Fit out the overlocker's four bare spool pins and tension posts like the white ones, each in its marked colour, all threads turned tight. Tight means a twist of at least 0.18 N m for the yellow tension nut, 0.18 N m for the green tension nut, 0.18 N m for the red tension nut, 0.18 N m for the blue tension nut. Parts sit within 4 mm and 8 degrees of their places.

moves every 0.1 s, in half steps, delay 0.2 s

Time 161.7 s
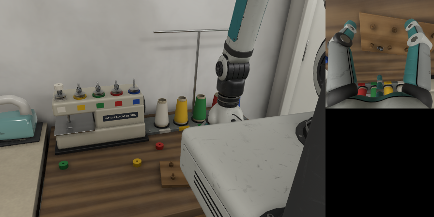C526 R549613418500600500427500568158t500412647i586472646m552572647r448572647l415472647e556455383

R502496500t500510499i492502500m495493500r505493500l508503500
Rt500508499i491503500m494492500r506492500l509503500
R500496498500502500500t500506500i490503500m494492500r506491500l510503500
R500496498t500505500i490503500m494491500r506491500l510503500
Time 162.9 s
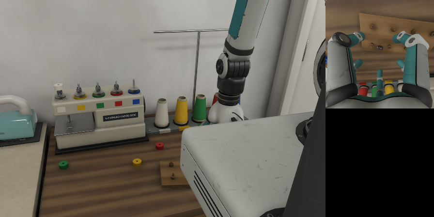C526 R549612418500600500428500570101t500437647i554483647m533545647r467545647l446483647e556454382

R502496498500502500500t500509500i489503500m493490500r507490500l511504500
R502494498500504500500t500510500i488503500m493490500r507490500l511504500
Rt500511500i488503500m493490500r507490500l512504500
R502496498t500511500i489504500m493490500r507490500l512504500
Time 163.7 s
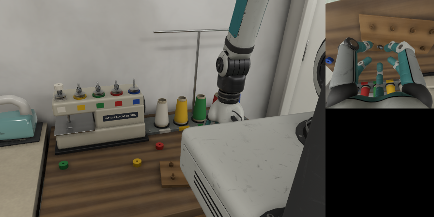C526 R549610418500600500431500572048t500461647i528491647m517523647r483523647l472491647e556453381

R500494498500502500500t500504499i498500499m499498499r502498499l502501499
Rt500504498i493502497m496494497r504494497l508502497
R502496498500502500500t500502500i498501500m499500500r500500499l501500500
Rt500504500
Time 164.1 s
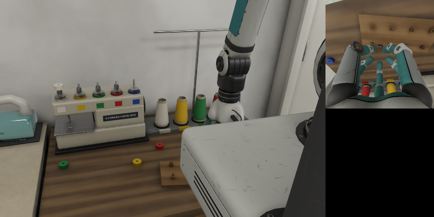C526 R548610418500600500432500573035t500471646i524492646m514519647r486519647l476492647e556452381

R502496498500502502500t500503501m501502501
Rt500501499i497501499m499498499r502498499l503501499
R500498498500502500500t500501500i501500500m501500500r500500501l499500500
Rl499500500
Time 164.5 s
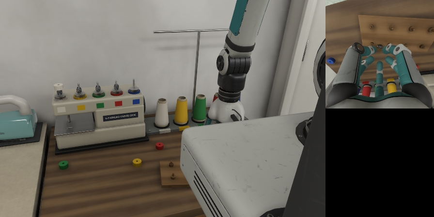C526 R549609418500600500433500574032t500475646i522493646m513519646r486519646l478493647e557452380

R502500498500502500500
R502502498500504500500
R502502500m500501500
hold
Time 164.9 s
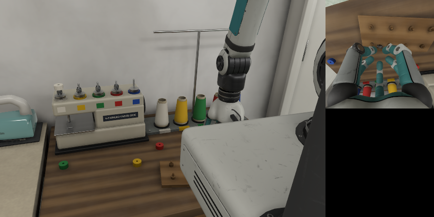C526 R548609418500600500434500575032t500476646i523493647m514519647r486519647l477493647e556452381

R502500498
R502502498500502500500
hold
R500502498
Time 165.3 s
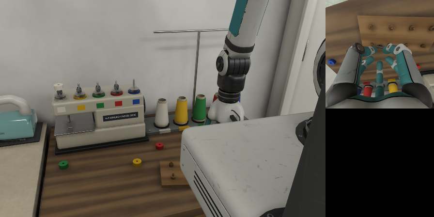C526 R548610418500600500435500576032t500476646i523493647m514519647r486519647l477492647e556452381

R500502498500502500500
hold
hold
hold
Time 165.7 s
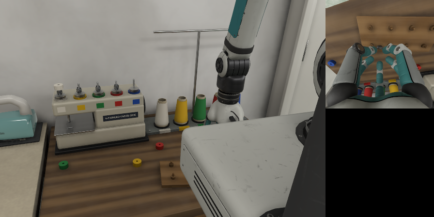C526 R548611418500600500436500577032t500476646i523493647m514519647r486519647l477492647e556453381

R504526500502492500500
R504556500502486500500
R502566500500490502500
R502554500500496502500
R502532498
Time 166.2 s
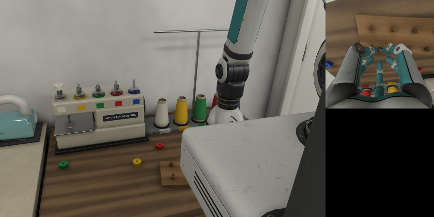C526 R549616418500600500432500573032t500476646i523493647m514519647r486519647l477493647e555457386

hold
hold
Rt500501500i498500500m499499500r502498499l502501500
Rt500504500i495501500m497496500r503495499l505502500
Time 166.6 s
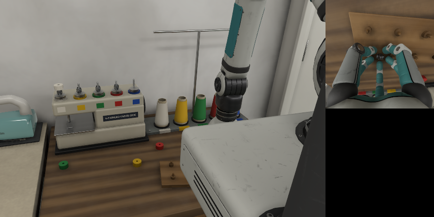C526 R549624418500600500431500572032t500476646i523493647m514519646r486519647l477492647e554463392

Rr503495500
Rt500504500i495502500m497496500r503496500l505502500
Rt500504500i495502500m497496500r503496500l506502499
Rt500504501i495502500m497496500r503496500l506502500
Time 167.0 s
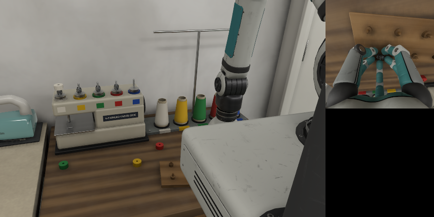C526 R549624418500600500431500572024t500479646i519494647m512516647r488515647l480494647e554463392

Rt500504500i495502500m497496500r503496500l506502499
Rt500499500i495502500m500500499r503496500l501500500
Rt500503498i497501498m497496497r502497498l505502497
Rt500507497i493502495m494492495r505494495l509503495
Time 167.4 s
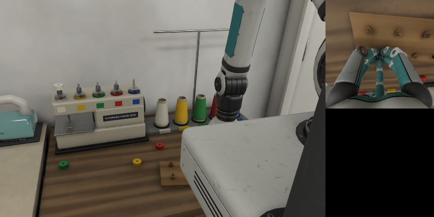C526 R549624418500600500431500572018t500482647i515495648m510514648r491512647l483494648e554463392

Rt500510495i489504492m492489493r507491492l513504492
Ri487504493m491488493r508490493l514505493
hold
Ri487504493m492488493r507492494l512506494
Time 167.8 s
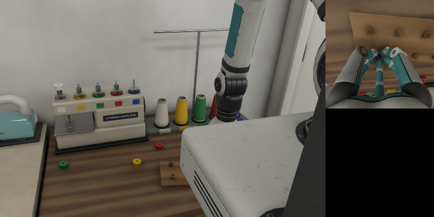C526 R549624418500600500431500572015t500484646i514496646m510514647r492510646l485494646e554463392

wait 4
R500500500
R500502500i487503492r508493494l511506493
hold
hold
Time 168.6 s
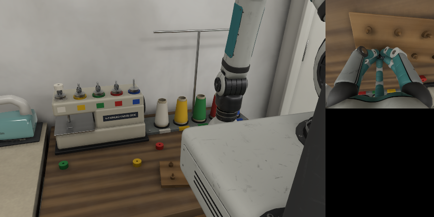C526 R548624418500600500431500572014t500484646i515496647m510514647r492510646l485494647e554463392

R502486502
R503474510
R507476537m493487493r508494495
R508490565
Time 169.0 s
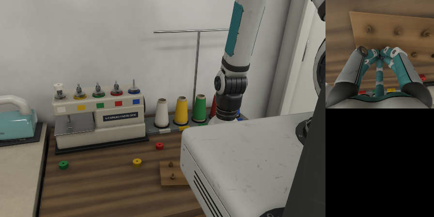C526 R548622419500600500431500572014t500484646i515495646m510514647r492510646l485495646e555461390

R511504579
R511512577
R509516559
R506516539
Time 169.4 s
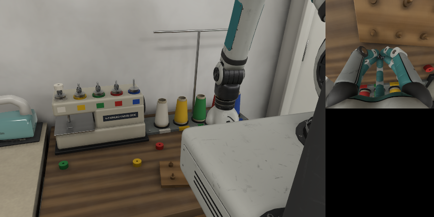C526 R550622435500600500431500572014t500484646i515495646m511513647r493511646l485496646e557466395

R504510520
Rt501507497i486504492m491487491l511504494
hold
hold
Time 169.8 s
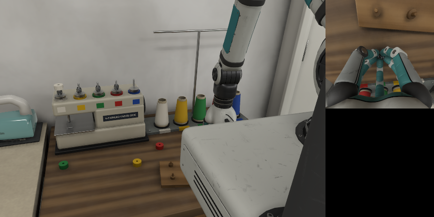C526 R551624440500600500431500572014t500484646i515495646m511513647r493511646l485496646e557469397

hold
R500504498
R500510498
R500514498
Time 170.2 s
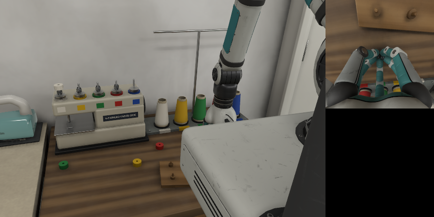C526 R551624440500600500431500572014t500484646i515495646m510513647r493511646l485495646e557469397

R500512498t501505497i489504494m494490494r505495496l508503496
Rt500502499i496501498m498497498r502498499l503501499
R502500500t500499500i501500500m500501500r500501500l499500500
Rr500501500
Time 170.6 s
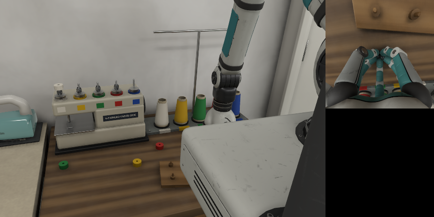C526 R551627440500600500431500572014t500484646i515495646m510513647r492510646l485495647e557471399

Rt500499500m500501500r500501500
Ri501500500m501501500r500501500l499500500
Rt500497500i503499500m502503500r498503500l497499500
Rt500495500i505498500m503504500r496506500l494499500
Rt500494500i506498500m503505500l494498500
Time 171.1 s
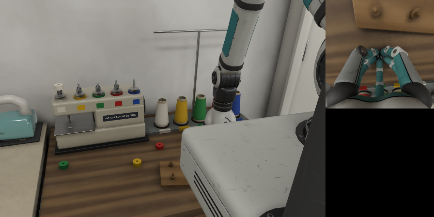C526 R551627440500600500431500572018t500482647i517495647m511515647r491512646l484494647e557471399

Rt500495500i505498500l494499500
Rt500496500i504499500l496499500
Ri501500500l498500500
Rt500499500m499500500r500499500l501500500
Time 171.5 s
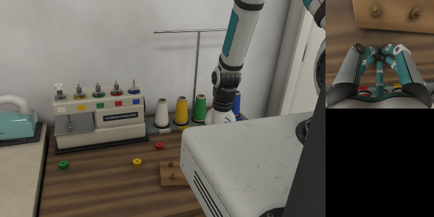C526 R551627440500600500431500572029t500477646i522493646m514519646r488517646l478493646e557471399

Rt500504499i494502498m497496498r503495498l506502498
Rt500508497i490503495m494492495r506492495l510503495
R502494498t500509497i489504495m493490495r507491495l511503495
R502470498m495493496
R500442498t500496502i504498503m503504503r497505503l495498503
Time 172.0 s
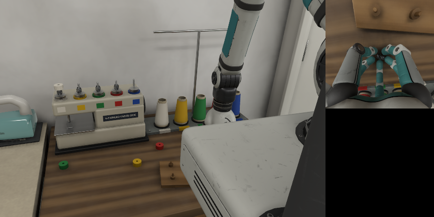C526 R551627440500600500431500572022t500479645i518494645m511516645r490514645l482494644e557471399

R500432498t500499500i500500501m502501501r500502501l498499501
R500442498t500502499i496501498m499498499r502498499l502500500
R502466498t500498501i503499501m502503502r496505502l496499502
Ri505499502
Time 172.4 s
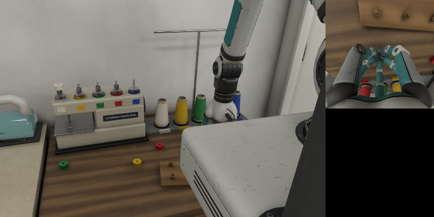C526 R551618440500600500431499572020t500480645i518494645m511515645r491513644l483495644e558464394

Rt500497502i506498503
hold
hold
Rt500499501i502499501m501502501r499501501l498499501
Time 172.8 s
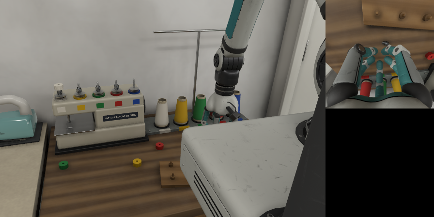C526 R551614440500600500431500572026t500478646i520494646m512517646r488517646l480494646e558462391

Rt500487505i519494506m508511505r492511505l484494505
Rt500465507i542486506m521529507r479529507l455485506
Rt500452504i573476493m532544502r467545502l424475491
Rt500452497i570477482m529539497r473538498l426476480
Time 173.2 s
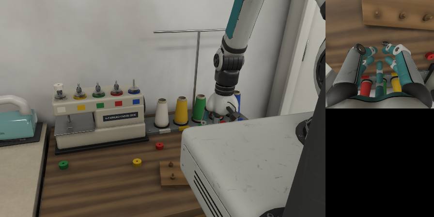C526 R551614440500600500431500572033t500475648i525492648m514520648r485520648l476492648e558462391

Rm521528494r483524496
Rt500480494i522493486m512517494r488516494
Rt500489497l491497492
Rt500495498i505499496
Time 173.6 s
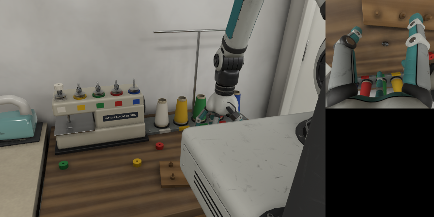C526 R551614440500600500431500572141t500421650i601467639m546564650r454563651l397466637e558462391

Rt500498499i504499496r498503499l497499497
R502498500500504500500t500507500i505499495m499498500r501499500
R502496500500518500500t500510500m497495500r504495500
R500494498500532500500t500512500m495492500r506492500
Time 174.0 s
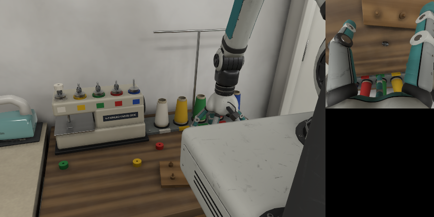C526 R551614440500600500431500572158t500411647i609465633m552573646r447572647l388464630e558462391

R500492498500538500500t500509500m494491500r506492500
R502494498500538500500t500506500i504498496m494491500r506492500
R502496498500536500500t500504500m494491500r506492500
R502496498500536500500t500504500m493491500r507491500
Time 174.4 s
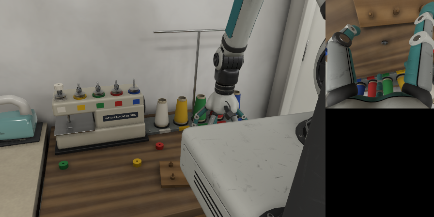C526 R551613440500600500446500584141t500424647i609465633m547565647r453564647l387463629e558461391

R500496500500536500500t500505500m493491500r507491500
R500496500500538500500t500506500m493491500r506491500
R500496498500538500500t500507500m493491500r506491500
R502496498500536500500t500507500m493491500r507491500
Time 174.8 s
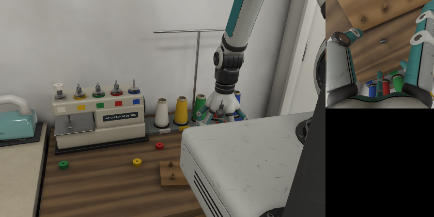C526 R551612440500600500471500596120t500429647i610464632m539554647r461554647l387463629e558461390

R502496498500536500500t500508500m493490500r507491500
R502496500500538500500t500508500m493490500r507491500
R500496498502538500500t500508500m493490497r507491498
R500496498502536500500t500508500m493490493r507490494
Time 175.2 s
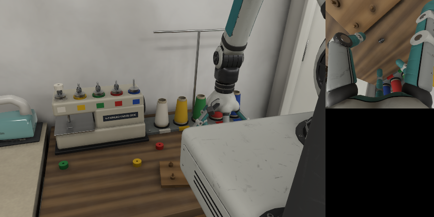C526 R551612440500600500502500600094t500439647i610464632m530542647r469543647l387463629e558460390

R500498498500536500500t500509499m493491489r507490490
R502500500500536500500t500510500m494491489r506491489
R502500500500536500500t500511495m494492492r506492491
R500500498500538500500t500511492m494492496r506492495
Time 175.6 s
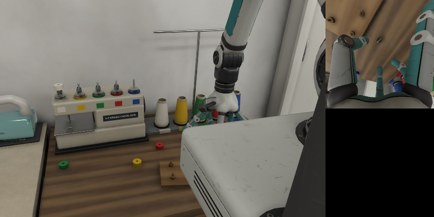C526 R550611440500600500526500597070t500448647i610464632m522530640r477532641l387463629e558460390

R500502498500538500500t500511489m494492499r506491498
R500502498500536500500t500511490m497496500r506492499
R502500498500536500500t500511494m497496500r503496500
R502500498500536500500t500509497m497496500r503496500
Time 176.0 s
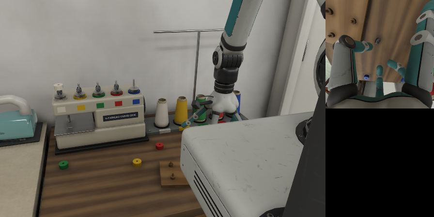C526 R550612440501600500554500584041t500464637i610464631m514520633r485521633l387463629e558461390

R502502498500538500500t500507499
R502502498502538500500t500505500
R500502498502536500500t500505500
R500500498500536502500t500502499m499499499r501499499
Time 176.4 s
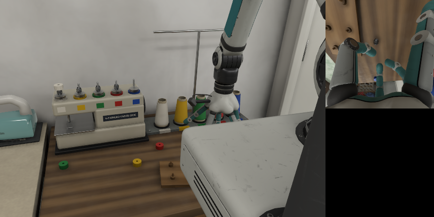C526 R550612440501600500573500569028t500475633i610464631m512516633r488516633l387463629e558461391

R500500498500536502500t500503498i501500499m498497498r502497498l503501503
R502502498500538500500t500502500i502499498m500500499r500500499l499500500
R502502498500538500500t500501499m500499499r501499499l500500501
R502502498500536500500t500501501i504499496m501502501r499502501l499500499
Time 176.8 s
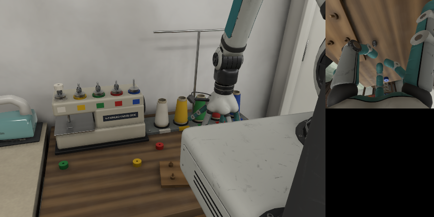C526 R550613440500600500589500546022t500479632i610464631m511515632r489515632l388463629e558461391

R502500498500536500500i503499497m501501501r499501501
R500500498500538500500
R500500500500538500500
R500502498500536500500
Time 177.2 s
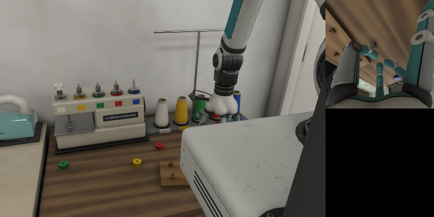C526 R550614440500600500598500520022t500480633i611464631m511515632r489515632l388464630e558462391

R502502498500536500500
R502502498500536500500
R502500500500538500500
R500500498500538500500
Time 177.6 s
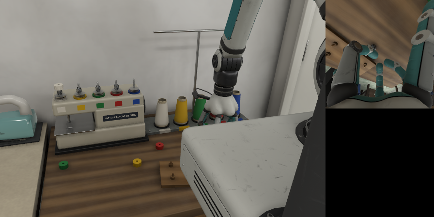C526 R550614440500600500600500493022t500481633i612463630m511515632r489515632l387464629e558462392

R500500498502536500500
R500502498502536500500
R502502498500536500500
R502502498500538500500
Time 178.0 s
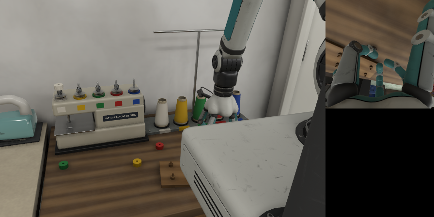C526 R550615440500600500594500466022t500481633i612463630m511515632r489515632l387464629e558462392

R502500498500538500500
R500500498500536500500
R500502500500536500500
R502504500500532500500
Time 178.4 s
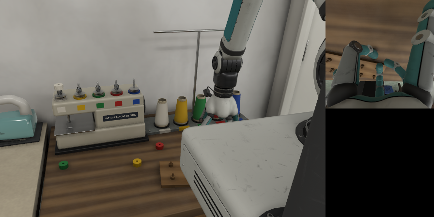C526 R550615440500600500581500441022t500481633i612463630m511515632r489515632l387464629e558463392

R502502498500518500500
R502500498
hold
hold
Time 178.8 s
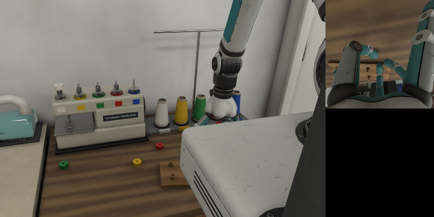C526 R550616440500600500566500425022t500481633i612463630m511515632r489515632l387464629e557463393

R500494498500468500500
R500492498500436500500
R502492498500422500500
R502492498500422502500
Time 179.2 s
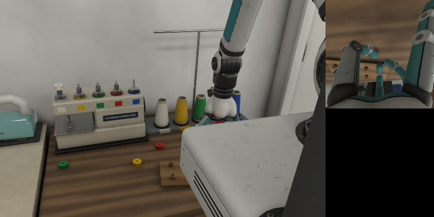C526 R550616440500600500577499436022t500481633i612463630m511515632r489515632l387464629e557463393

R500492498500422502500
R500494498500422500500
R500494498500422500500
R500494496500422500500
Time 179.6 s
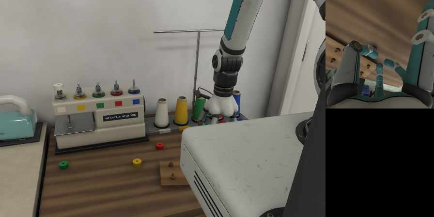C526 R550614440500600500599500488022t500481633i612463630m511515632r489515632l387464629e558462392

R500494496500422500500
R500494496500422500500
R498496496500422500500
R498496496500422500500
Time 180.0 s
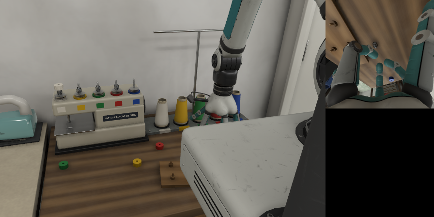C526 R550614439500600500590500545022t500481633i612463630m511515632r489515632l387464629e557462391

R498498496500422500500
R498498496500422500500
R498498496500422500500
R498498496500422502500
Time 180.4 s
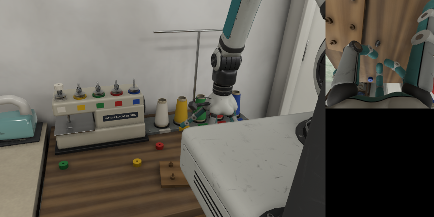C526 R549613439501600500551500586022t500481633i612463630m511515632r489515632l387464629e557461390

R498500496500422502500
R498500496500422500500
R498500496500422500500
R499500494500422500500
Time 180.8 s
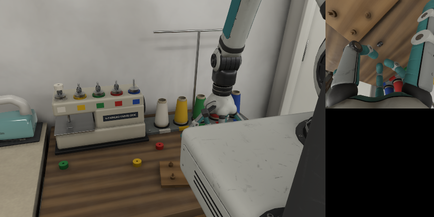C526 R548613438500600500496500600022t500481633i612463630m511515632r489515632l387464629e557461390

R499502494500422500500
R498502496500422500500
R498500496500422500500
R498500496500422500500
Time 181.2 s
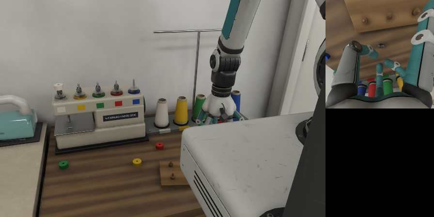C526 R548614437500600500442500581022t500481633i612463630m511515632r489515632l387464629e556461390

R498502496500422500500
R498502496500422500500
R500502496500422500500
R500502496500422500500
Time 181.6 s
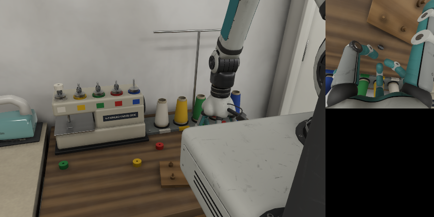C526 R547614437500600500407500536022t500481633i612463630m511515632r489515632l387464629e556461390

R500502498500422500500
R500502498500422500500
R500504498500426502500
R500506496500434502500
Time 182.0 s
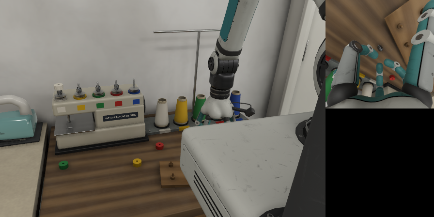C526 R547615436500600500402500479022t500481633i612463630m511515632r489515632l387464629e555462391

R502504498502460500500
R502500498
R500498498500498500500
hold
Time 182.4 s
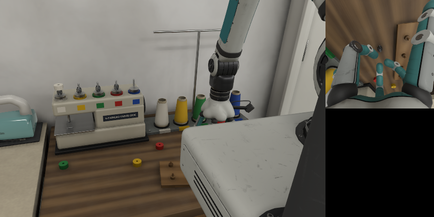C526 R547616436500600500417500444022t500481633i612463630m511515632r489515632l387464629e555462391

R502498500
R502498502t500498500m501502500r499502500
R495502514500498500500t500495500m503505500r497504500
R487510527500494500500t500494500m504506500r496506500
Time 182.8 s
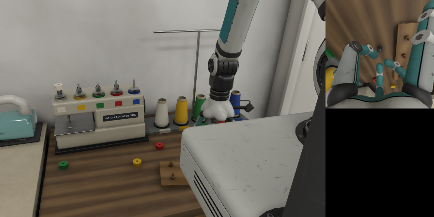C526 R546616436500600500417500444022t500481633i612463630m511515632r489515632l387464629e555462391

R487524529500494500500t500495500
R490534523500496500500
R495526512m501501500
hold
